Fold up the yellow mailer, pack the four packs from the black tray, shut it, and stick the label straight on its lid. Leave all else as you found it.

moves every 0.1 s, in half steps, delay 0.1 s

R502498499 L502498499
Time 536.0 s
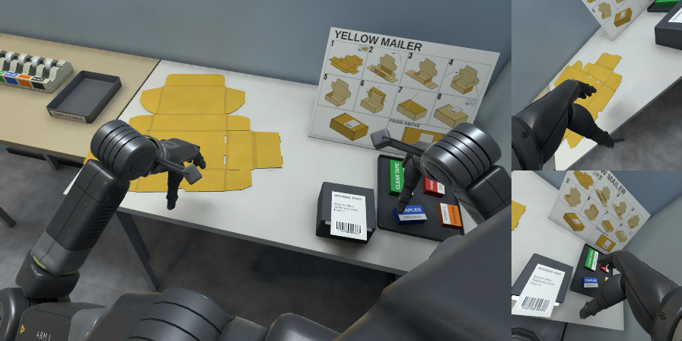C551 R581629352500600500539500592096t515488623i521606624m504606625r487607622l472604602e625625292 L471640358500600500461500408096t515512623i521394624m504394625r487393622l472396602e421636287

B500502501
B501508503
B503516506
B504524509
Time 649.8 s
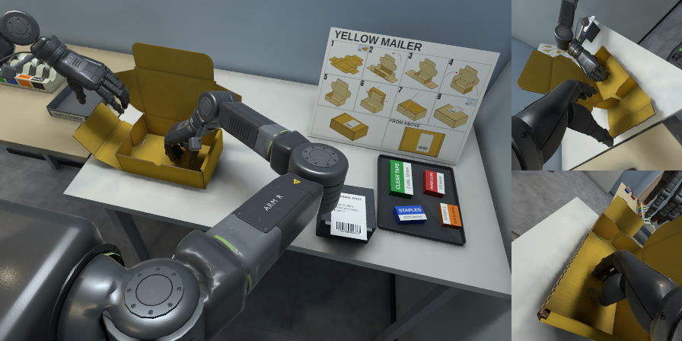C551 R460670400501600499403501525023t515528624i521566626m504566625r487566622l472568609e532609338 L409639419508598516403504526096t515509624i521400625m504397625r488397622l472400604e334619368

R503504495 L476512506499498489500i500504500r500504500l500501501
L476510506499500489500t500501499m500505500r500504500l500502501
L476512506499500489500t500499499i500504500m500505500l500503501
Ri499501500 L478512507497500489500t500498499i500504500m500505500r500504500l500504502
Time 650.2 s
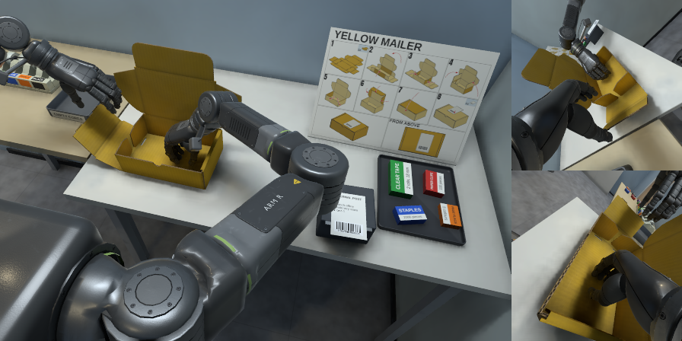C551 R460670400501600499403501525023t515528624i521566626m504566625r487566622l472568609e532609338 L405642420515598515404511525085t515503625i521405626m504402625r488402622l472402606e330621365

R503506497 L478512507499500489500t500497500i500504500m500505500r500504500l500505502
R505506497500500498500 L478510507499500487500t500496500i500504500m500505500r500504500
L476512506499500489500t500495500i500504500m500505500r500504500l500504501
R505506495i500502500 L476514506497500489500i500504500m500505500r500504500l500503501
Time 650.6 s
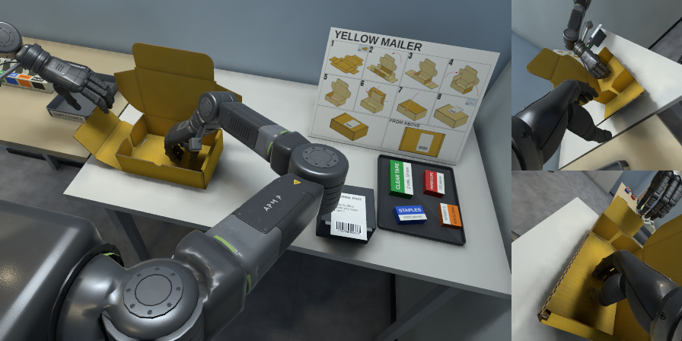C551 R460670400501600499403501525023t515528624i521565625m504566625r487566622l472568609e532609338 L400645422523596514405519525076t515500625i521409626m504408625r488407622l473408608e328623362

L478512507497500489500t499496500i500504500m500505500r500505500l500505501
L478512507499498489500t499496500i500504500m500505500r500505500
R503506495 L478510507499498489500t500496500i500504500m500505500r500505500l500505500
Ri501502501 L476512506499500489500t500496500i500504500m500505500r500505500l500504500
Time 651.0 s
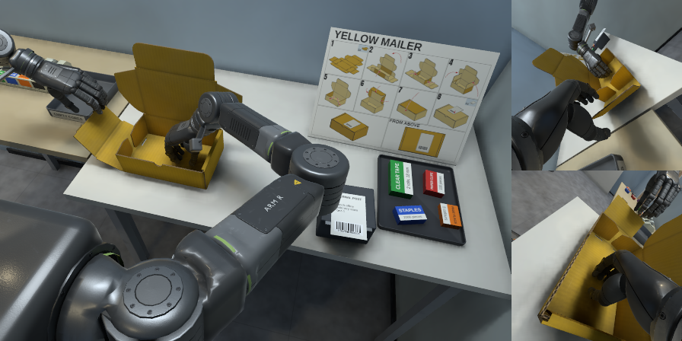C551 R460670400501600499403501525023t515528624i520565625m504566625r487566622l472568609e532609338 L396647423530595512407527524065t515495625i521414626m504414625r488413622l473414610e327625360

L478512505497500489500t500494500i500504500m500505500r500505500
R505508495 L478512505499500489500t500496500i500505500m500505500r500505500l500504500
L478512507499500489500t500494500i500505500m500505500r500505500l500504500
L476512506499500489500i500505500m500505500r500505500
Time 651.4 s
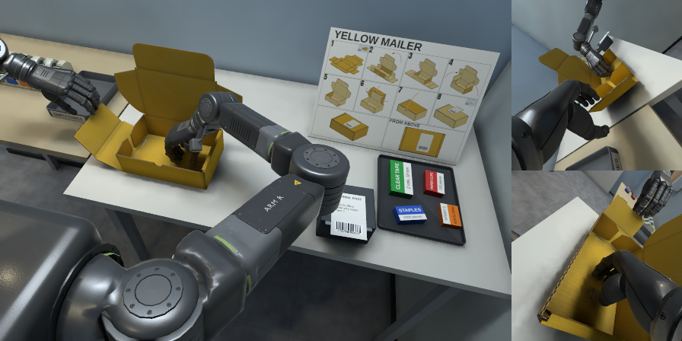C551 R460670400501600500403501525023t515528624i521565625m504566625r487566622l472568609e532609338 L392650424537592511409534523054t515489625i521419626m504421625r488419622l473418610e326627358

R503510495499500496500i500502501 L478512507497500489500t500494500i500505500m500505500r500505500l500504500
L478512505499500489500i500506500m500505500r500505500l500504500
L482510506499500489500t500496500r500505500
R505510495 L487506503t500496500l500503500
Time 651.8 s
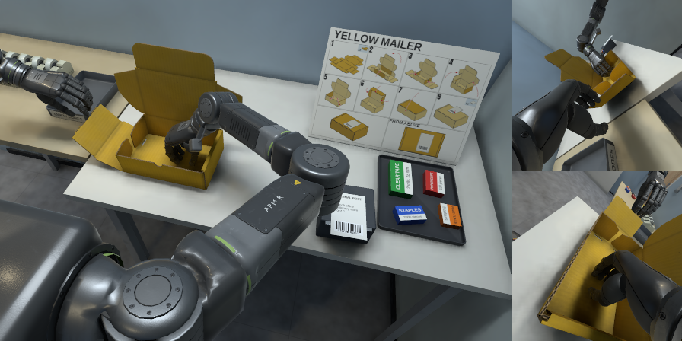C551 R460670400502600500403502525023t515528624i521565625m504566625r487566622l472568609e532609338 L387652426544589510412541523042t515483625i521426626m504427625r488425622l473423609e326629358

Lt500498500
Lt500493499i500504499m500502499
Lt500498500i500501500m499500500
Ri500503501 Lt500498500m500499500
